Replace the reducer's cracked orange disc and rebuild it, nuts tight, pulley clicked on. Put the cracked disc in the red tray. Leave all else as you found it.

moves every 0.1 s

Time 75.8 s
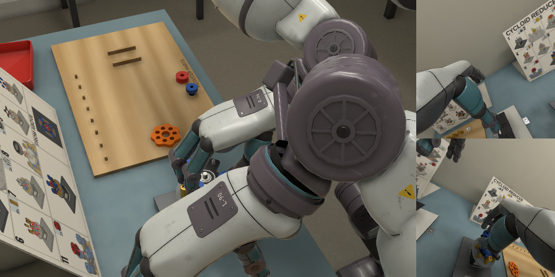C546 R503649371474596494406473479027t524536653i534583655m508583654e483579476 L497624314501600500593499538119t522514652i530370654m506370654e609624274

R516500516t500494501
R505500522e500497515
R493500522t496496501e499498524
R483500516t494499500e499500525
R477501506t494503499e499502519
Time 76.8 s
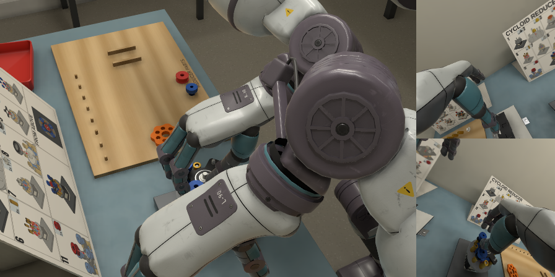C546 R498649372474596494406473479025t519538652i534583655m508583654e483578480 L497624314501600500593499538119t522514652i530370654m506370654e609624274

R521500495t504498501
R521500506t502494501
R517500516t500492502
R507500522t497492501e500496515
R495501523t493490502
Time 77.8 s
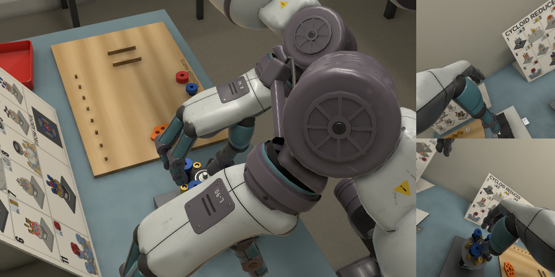C546 R496649377474596494406473479033t515530653i534583655m508583654e483579485 L496624314501600500593499538119t522514652i530370654m506370654e609624274

R507498479t505504500
R517499485t508501501
R522501494t507498501
R522501506t505494501
R517501516t502491501e500497504
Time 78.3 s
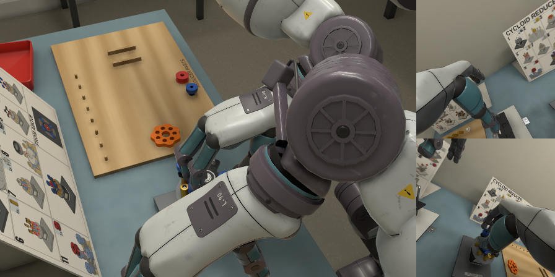C546 R505649373473596494406473479025t526537653i534583655m508583654e483579476 L497624314501600500593499538119t522514652i530370654m506370654e609624274

R506501522e500496515
R495501523t495492501
R484501517t494496501
R477502508t491500500
R476502495t493505499
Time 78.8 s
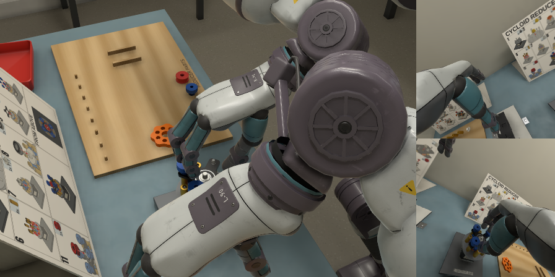C546 R499649380474596494406473479037t519526654i534583655m508583654e483578485 L497624315501600500593500538119t522514652i530370654m506370654e609624274

R483501485t498507499e500500495
R496500478t500506499e501498482
R507499478t503504500e501498477
R517500484t505501501e502499475
R521500495t505498501e502498482
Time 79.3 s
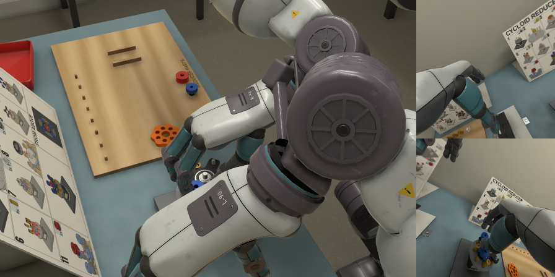C546 R500649371474596494406473479024t520539652i534583655m508583654e483578478 L497624314501600500593499538119t522514652i530370654m506370654e609625274

R522501507t504495501e501500492
R517501516t502492501e499499505
R507502522t499488502e499499515
R500501523t494488502
R499501517t492492502
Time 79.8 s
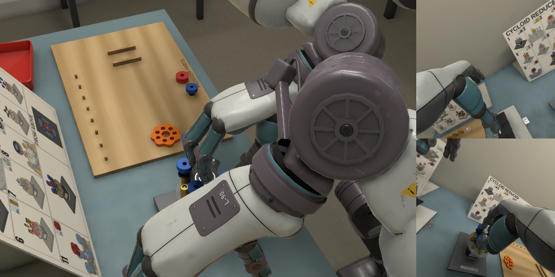C546 R506648379473596494406473479032t525531653i534583655m508583654e483577480 L497624314500600500593500538119t522514652i530370654m506370654e609624274

R500504510t490494501
Rt496500500
Rt500504499
hold
hold
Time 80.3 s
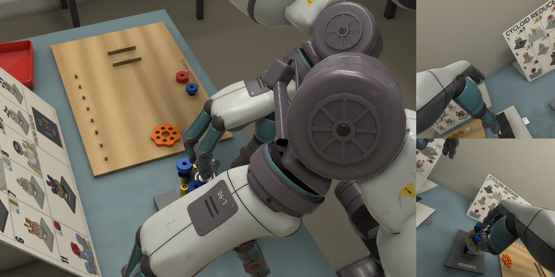C546 R506649380473596494406473479032t520531653i534583655m508583654e483578482 L497624314501600500593500538119t522514652i530370654m506370654e609624274

R498501499t501502500
R495503497t501501500
R488503499
R481501502
R478500497e500500510
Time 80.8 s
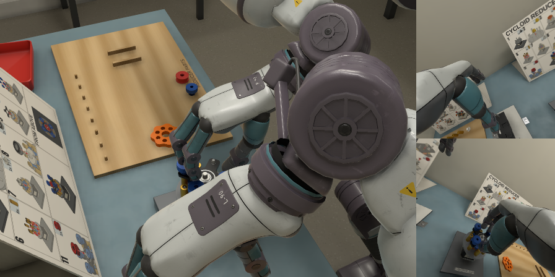C546 R500650380474596494406473479035t519528654i534583655m508583654e483579485 L497624314501600500593500538119t522514652i530370654m506370654e609624274

R481500487t503506499
R492500479t503505499
R503500476t506504500
R514500481
R521500491t504498501e502497480
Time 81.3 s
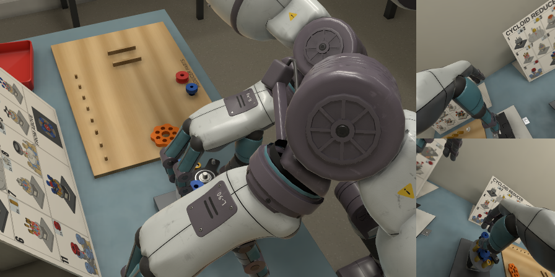C546 R500649371474596494406473479027t523536653i534583655m508583654e483580478 L497624314501600500593499538119t522514652i530370654m506370654e609624274

R522500504t500497501e503494489
R517500514
R508500520t497497500
R498500523t494495500
R486500519t493498500
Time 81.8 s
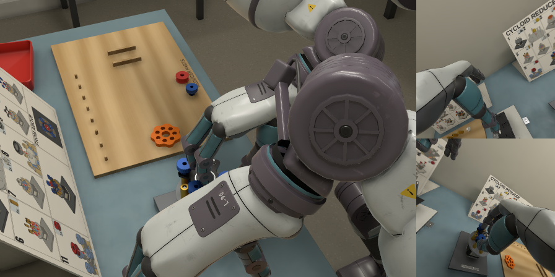C546 R506649377473596494406473479033t526530654i534583655m508583654e483578480 L497624314501600500593500538119t522514652i530370654m506370654e609624274

R477501511t493502499
R476501498t496505499e500500511
R481500486t499505499e501498497
R492499479t501503500e501499485
R503500478t504502500e501500478
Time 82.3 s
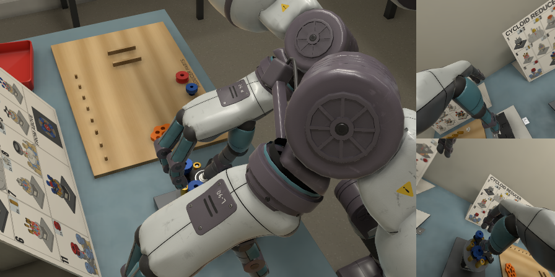C546 R497649375474596494406473479028t517535652i534583655m508583654e483579483 L497624314501600500593499538119t522514652i530370654m506370654e609624274

R514500483t505499501
R521500491t505497501
R523501503t503495501
R519500513t501493502
R509500521t498493501e500496513
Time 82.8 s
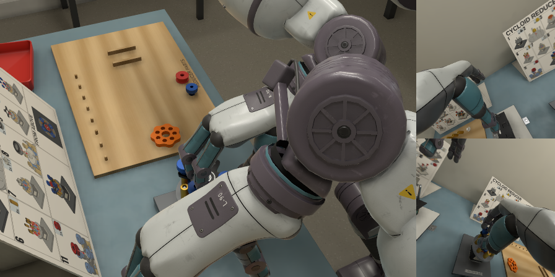C546 R506649374473596494406473479029t526534653i534583655m508583654e483579476 L497624314501600500593499538119t522514652i530370654m506370654e609624274

R498501523
R486500519t495497500
R478501510t495501500
R477500498t496505499
R481500487t499507499e500500499
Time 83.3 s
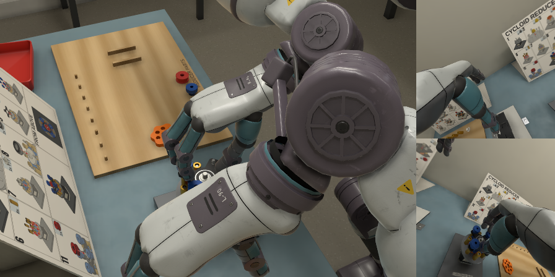C546 R498649379474596494406473479035t518528654i534583655m508583654e483579486 L497624315501600500593500538119t522514652i530370654m506370654e609624274

R492500479t501506499e501498485
R503500477t504505500
R514500482t505502500
R521500491t504499501
R522500503t503497501
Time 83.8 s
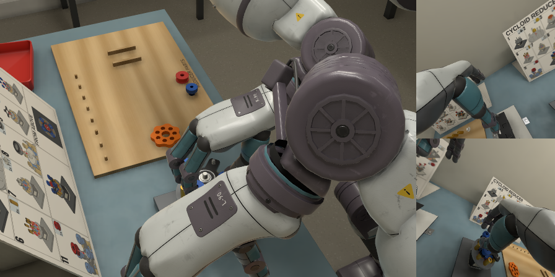C546 R502649371474596494406473479025t523538653i534583655m508583654e483579476 L497624314501600500593499538119t522514652i530370654m506370654e609625274

R519500514t501494501e501496500
R509500521e500495513
R498501524t495492501
R486502519t494494501
R478503512t489496500
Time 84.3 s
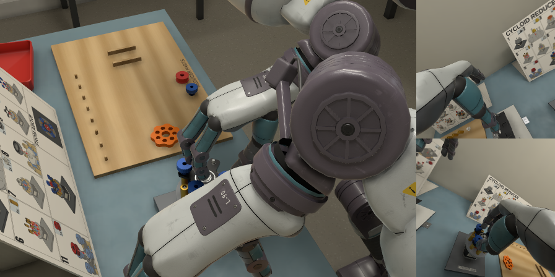C546 R503648380474596493406473479038t526525654i534583655m508583654e483578482 L497624314500600500593500538119t522514652i530370654m506370654e609624274

R475504499t490501499
R478504488t494506499e500502498
R491501479t499505499e501497485
R504499477t502505500
R515499483t504502500
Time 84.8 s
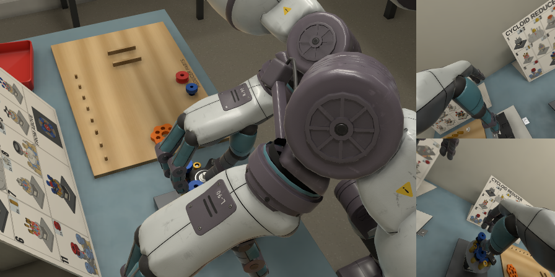C546 R497649373474596494406473479028t515535652i534583655m508583654e483579481 L496624314501600500593499538119t522514652i530370654m506370654e609624274

R521500491t505499501
R522501503t505495502
R519501513t504492502e501497499
R510502521t501488503e500497512
R501502524t497482504e499498521
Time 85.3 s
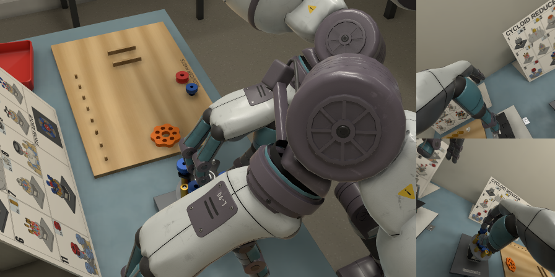C546 R505648375473596493406472479018t527545651i534583655m508583654e484578478 L497624314501600500593499538119t522514652i530370654m506370654e609624274

R489504521t495480504
R480505512t492479503
R477507500t489481502
R479509490t486486501
R488511483t486493500e500503483
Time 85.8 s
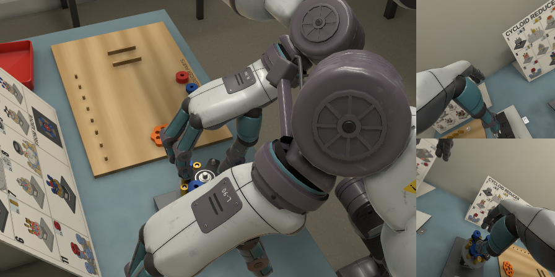C546 R498646376475597493406474479043t522520654i534583655m508583654e483578486 L497624314500600500593500538119t522514652i530370654m506370654e609624274

R497513480t489500500e500503475
R507513484t495505500e501502473
R515512491t503508500e502502475
R518510502t509507501e502501484
R518508510t513503502
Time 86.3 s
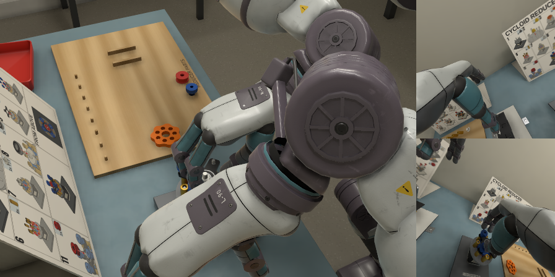C546 R503647373475597495406474479028t507535651i534583655m508583654e484577477 L497624314501600500593499538119t522514652i530370654m506370654e609625274

R514506508t514497503
R511505502t514490503
Rt515484504
Rt516480505
Rt517477505
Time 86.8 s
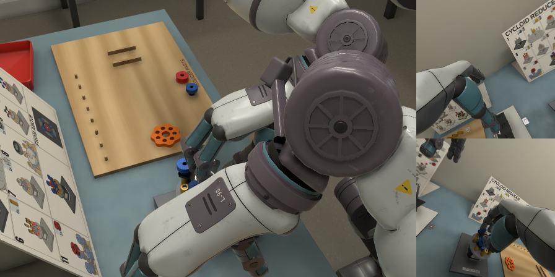C546 R506648375473596495406472479017t515546650i534583655m508583654e484578476 L496624315501600500593499538119t522514652i530370654m506370654e609624274

Rt518475505
Rt519473505
R506504496t519471505
Rt519469505
Rt518467504
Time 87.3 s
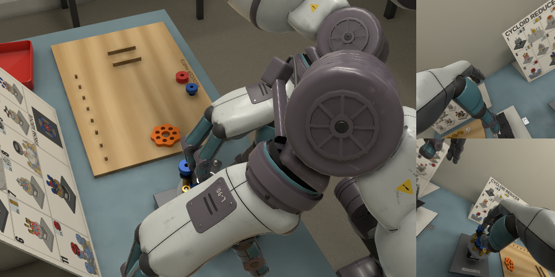C546 R506647375472596494406472479019t522544651i534583655m508583654e484577476 L497624315501600500593500538119t522514652i530370654m506370654e609624274

Rt517465504
R506507497t516463503
Rt514461503
Rt513459503
Rt513458503
R507508498t512457502
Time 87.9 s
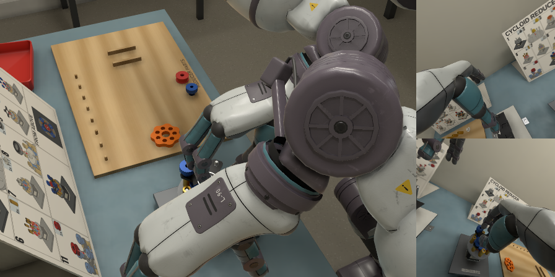C546 R505647375472596494406472479022t524541651i534583655m508583654e484577476 L496624315501600500593499538119t522514652i530370654m506370654e609624274

R505508499t512455502
R504508500t512454501
R503508500t511455501
R503508501t511455501
R503508501
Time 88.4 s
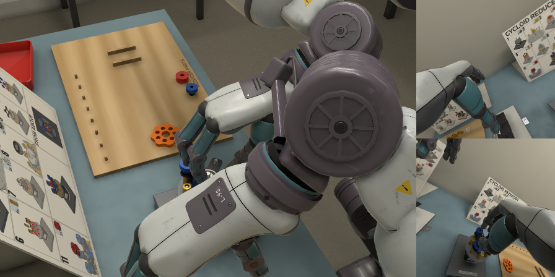C546 R503646377473596494406472479029t522533653i534583655m508583654e484577479 L496624315501600500593499538119t522514652i530370654m506370654e609624274

R503508501t511458500
R503508501
R503507502t512461499
R503507503t510462499
R504506503
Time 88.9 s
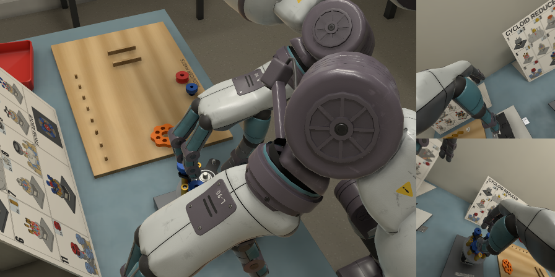C546 R501646378473596494406472479033t527530653i534583655m508583654e483578482 L496624314501600500593499538119t522514652i530370654m506370654e609624274

R504506502t505465500e500500501
R504505502t504467500
R503505503t502469500
R504505503t499472500
R504503502t497474500
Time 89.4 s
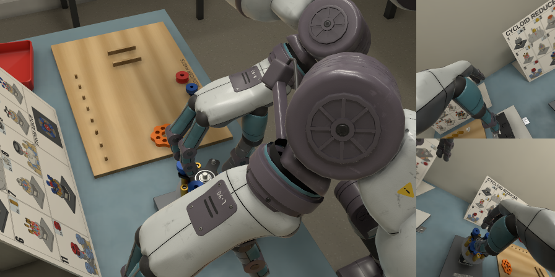C546 R501646379473596493406472479040t530523654i534583655m508583654e483577485 L497624314501600500593499538119t522514652i530370654m506370654e609625274

R505501501t496477500
R502498500t493498501
R501492500t494522500
R502490500t495526499
R503492500t498519499
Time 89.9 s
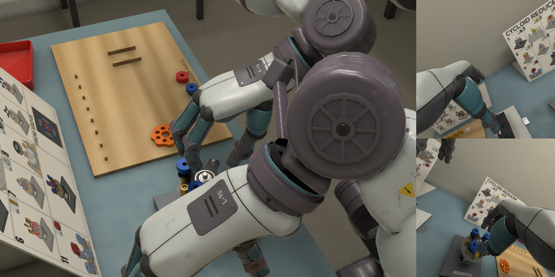C546 R502643379473596494406473479036t522527654i534583655m508583654e484576485 L497624314501600500593500538119t522514652i530370654m506370654e609625274

hold
Rt500504500
hold
Rm501501500
R502503499501500495500i500499500m501499501
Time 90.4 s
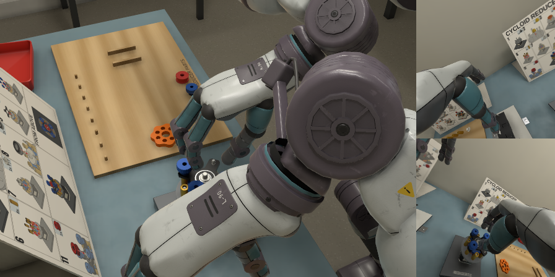C546 R502643379474596494406473479031t521533654i534583655m509584654e484576485 L497624314501600500593500538119t522514652i530370654m506370654e609625274

R506506496503500487500t500501500e499505501
R508509494504500483500m500499500e497509502
R508509494504500482500e497510502
R506508496503500486500e497510502
Re499504501
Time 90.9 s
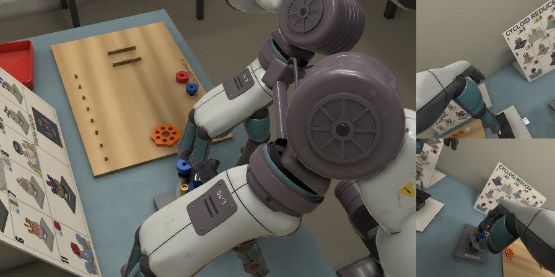C546 R507647377500600501402500478029t522533654i534582655m509583654e483580485 L497624314501600500593500538119t522514652i530370654m506370654e609624274

hold
hold
R500501500
R500507500
R501512501
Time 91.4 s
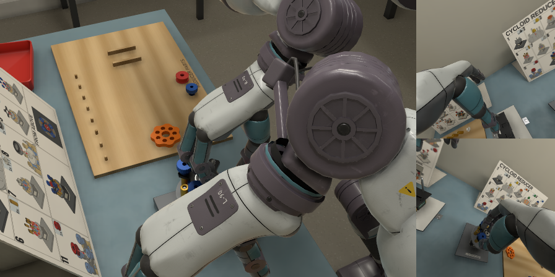C546 R507649377500600500402500478029t522533654i534582655m509583654e482581485 L497624314501600500593500538119t522514652i530370654m506370654e609624274

R501513501
R500510500
hold
R500504500
Rm500503502
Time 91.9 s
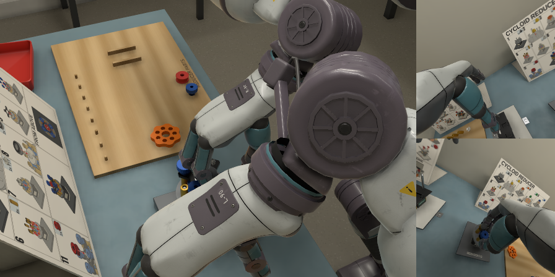C546 R507651377499600500403499478028t522533654i534582655m509580653e482583485 L497624314501600500593500538119t522514652i530370654m506370654e609624274

Rt500505500i500497500m500500502
Rt500506500i500495500m500498502
Rt500506499i500495500m500497501
Rt500506500i500495500m500496501
Rt500501500i500495500m500495500
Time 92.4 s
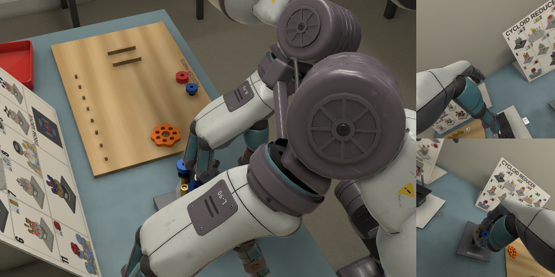C546 R507652377499600500403500478017t522539654i534576655m509576655e482583485 L497624314501600500593500538119t522514652i530370654m506370654e609624274

Ri500494500m500495500
Rt500506498i500498499m500498499
Rt501516495i499495497m499495497
Rt502524492i498491496m499492495
Rt502525491i498489496m499490495
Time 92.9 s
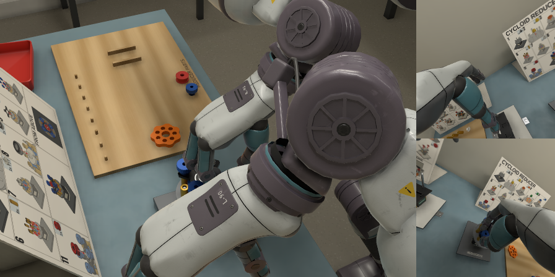C546 R507652377500600500403500478013t521541653i534574654m508574654e482583485 L497624314501600500593500538119t522514652i530370654m506370654e609624274

Rt502524492
Rm500491496
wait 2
R499500500500484500500
R499500500500467499500e499506541
R499500500499459499500
R499500500499458499500
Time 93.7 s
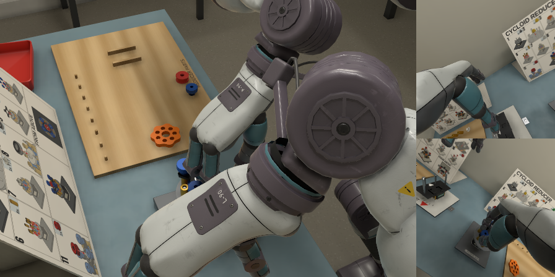C546 R507652378500600501417501445011t525542653i534575654m508571653e481586497 L497624315501600500593500538119t522514652i530370654m506370654e609625274

R499500499499457499500t498523492i497488496m500495497e503515544
R500501498499457499500
R501501498499458499500t495522492i497486496m501499500
R500501498499460498500e504506522 Le499500500
R500501498499461498500m501495498
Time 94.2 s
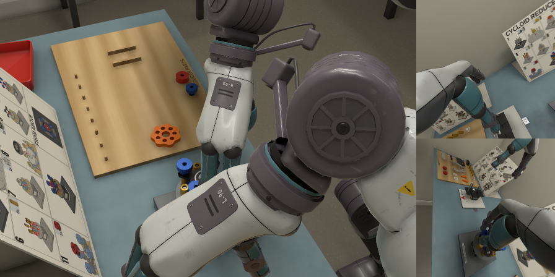C546 R507652378499600501475500403012t523542653i534575655m508572653e483591513 L497624314501600500593500538119t522514652i530370654m506370654e609624274

R500501499500463498500
R500501499500464498500e497516497
R500501498500463498500
R500501499500462499500
R500501499500461499500
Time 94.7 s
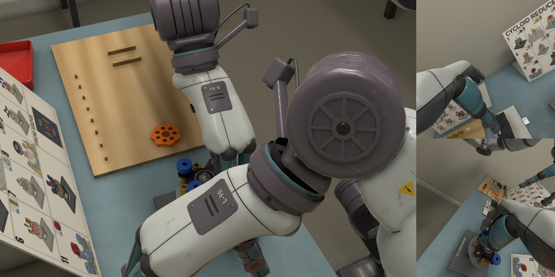C546 R507652378499600500540500408012t522542653i534575655m509573653e481600512 L497624314501600500593500538119t522514652i530370654m506370654e609624274

R501501499500464499500t500515495i498492497m500495498e494519474
R501501499501478499500t500503499i500498499m500499499
R501501499501492500500t500499500i500501500m500501500
hold
R501500500t499500500
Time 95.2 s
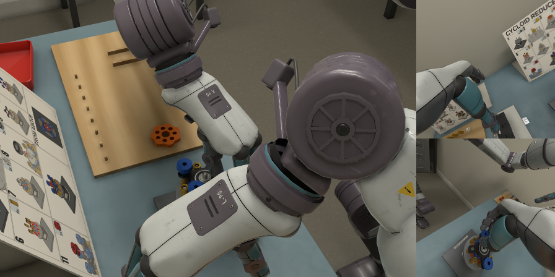C546 R507652377500600500568500427016t522539653i534576655m509574653e480605505 L497624314501600500593500538119t522514652i530370654m506370654e609624274

Rt500500499i500501500m500501500
Rt500497500i500504500m500504500
Rt500493500i499509500m500510501
Rt499493500i499507500m500510501
Rt499496500i500503500m500505501
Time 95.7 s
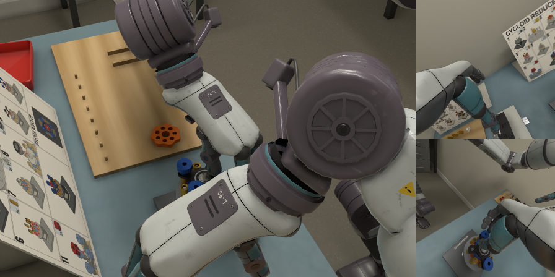C546 R507652377500600500568500427030t522533653i534583655m509583654e480605505 L497624314501600500593500538119t522514652i530370654m506370654e609624274

hold
Rt500501500
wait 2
R500499500498500498500
R500497500493500494500
R500496501489500489500
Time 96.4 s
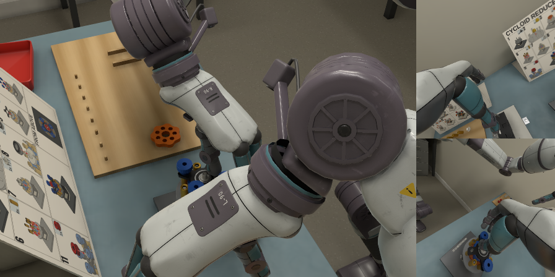C546 R507651377505600494568492427031t521533653i534583655m509584654e480607507 L497624314501600500593500538119t522514652i530370654m506370654e609624274

R499496502486500487500
R497497499487502488500
R495499488492506493500e501515505
R497500479497510497500e499499496
R505500476499512500500e498491493
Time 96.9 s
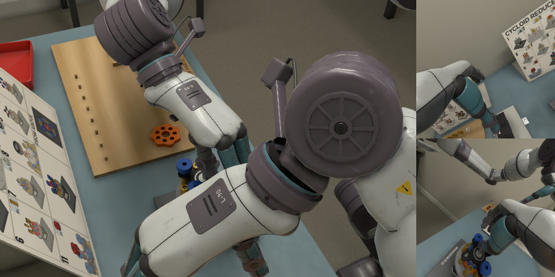C546 R506650373517596479560473425034t521529654i534583655m509584654e481618512 L497624315501600500593499538119t522514652i530370654m506370654e609624274

R514500481500512500500t500504500e499487497
R521500491500512500500t501505499
R521499503500513500500
R517500514499513500500t506503500
R508500522499513500500t506498501
